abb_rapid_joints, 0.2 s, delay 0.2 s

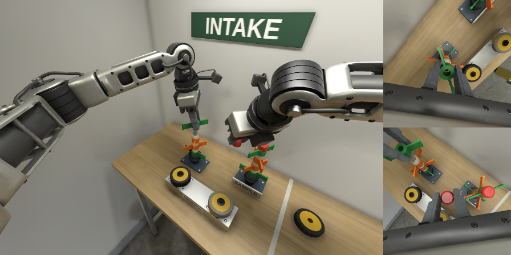R joints 107 26 -99 113 -102 67 61, 449 -1 1071, 42 25 -87, 50 -86 0, 25. L joints 85 34 -74 83 -89 92 -32, 519 133 1047, 4 -22 -98, -99 -16 0, 27. Torso joints 453. Base. Camera 123 26 1340, 76 24 -61, 30 -95 0
T_ROB_R: MoveAbsJ [106.5,26.3,-98.6,112.9,-102.4,67.2,61.2], vmax, fine, tool0;
T_ROB_R: g_MoveTo 25.0;
T_ROB_L: MoveAbsJ [85.4,34.0,-74.5,82.9,-88.7,91.7,-32.0], vmax, fine, tool0;
T_ROB_L: g_MoveTo 26.5;
Set_torso [452.7];
Set_base [0.0,0.0,0.0];

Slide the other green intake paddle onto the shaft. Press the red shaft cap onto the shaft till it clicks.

T_ROB_R: g_MoveTo 0.4;
T_ROB_L: MoveAbsJ [83.0,34.3,-75.4,83.5,-90.3,89.2,-32.3], vmax, fine, tool0;
T_ROB_L: g_MoveTo 0.0;
